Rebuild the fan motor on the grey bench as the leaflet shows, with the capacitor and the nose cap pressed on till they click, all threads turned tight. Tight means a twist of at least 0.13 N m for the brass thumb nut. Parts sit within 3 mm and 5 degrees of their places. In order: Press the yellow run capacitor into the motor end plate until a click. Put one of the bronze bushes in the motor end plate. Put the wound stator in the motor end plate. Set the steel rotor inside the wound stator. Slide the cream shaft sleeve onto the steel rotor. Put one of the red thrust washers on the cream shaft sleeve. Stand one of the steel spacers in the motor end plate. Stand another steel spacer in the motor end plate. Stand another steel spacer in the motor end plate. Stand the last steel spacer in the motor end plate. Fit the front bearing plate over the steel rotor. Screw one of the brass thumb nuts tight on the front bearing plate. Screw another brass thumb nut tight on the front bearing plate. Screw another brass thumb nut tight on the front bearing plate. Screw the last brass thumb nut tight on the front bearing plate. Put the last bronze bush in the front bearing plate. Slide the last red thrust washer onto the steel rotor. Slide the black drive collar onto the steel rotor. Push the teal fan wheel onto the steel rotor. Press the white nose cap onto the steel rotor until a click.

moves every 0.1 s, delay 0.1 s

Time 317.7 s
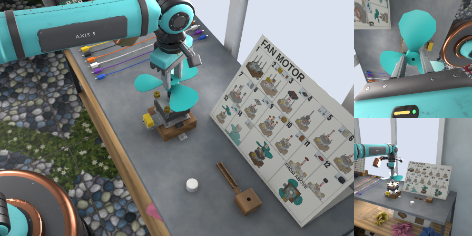C554 R494686413500600500438500421036

R499514499
hold
hold
hold
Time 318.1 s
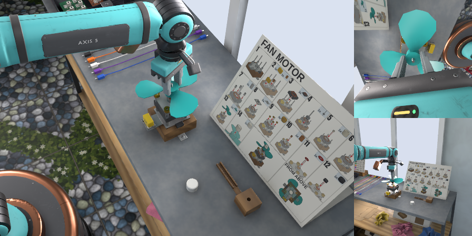C554 R494692413500600500438500421036

hold
R499499500500500500511
hold
hold
hold
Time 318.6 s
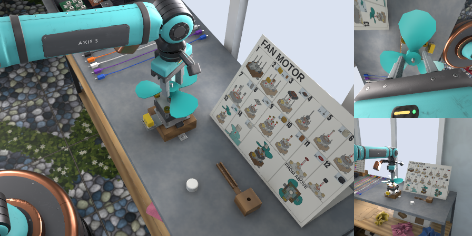C554 R494692413500600500438500421047

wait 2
R499496499
R500492498
R500481495
R502472490
R504468479500498500500
